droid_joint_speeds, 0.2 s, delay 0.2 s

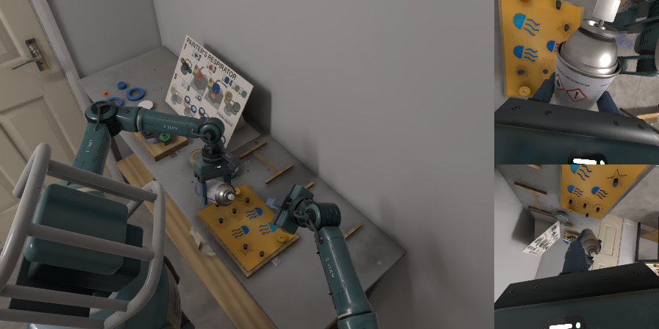R joints 86 32 -79 97 -69 55 118, 470 37 239, 0 76 -65, -86 -33 -38, 0. L joints 93 58 -95 105 -65 83 -49, 398 202 150, -25 -34 -91, -97 12 22, 66. Torso joints 421. Base. Camera 86 -356 1049, 39 51 -77, 79 -61 0

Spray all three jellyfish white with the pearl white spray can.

[-0.20, -0.34, -0.16, 0.19, -0.47, -0.73, 0.44, 1.00, 0.05, 0.18, -0.02, -0.05, -0.20, 0.28, -0.15, 0.49, 0.000, 0.000, 0.000, 0.00]
